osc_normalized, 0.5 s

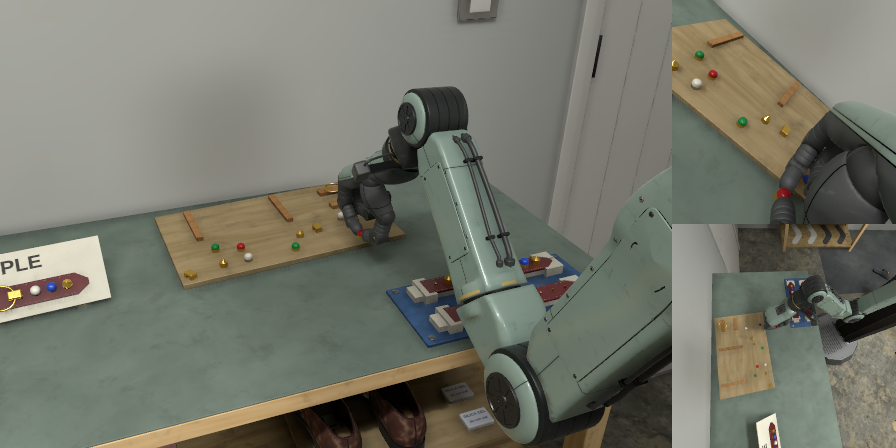R 626 -148 904, 1 0 -100, 98 -18 1, 1, tips 22 41 129, 24 68 131, 8 52 84, -13 49 75. Base. Camera -10 431 1393, 68 -56 -48, -64 -77 -1

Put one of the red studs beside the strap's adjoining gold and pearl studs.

[-0.611, -0.167, -0.050, 0.004, -0.010, -0.171, 1.00, 0.000, 0.000, 0.000, 0.000, 0.000, 0.000, 0.000, 0.000, 0.000, 0.000, 0.000, 0.000, 0.000, 0.000, 0.000]
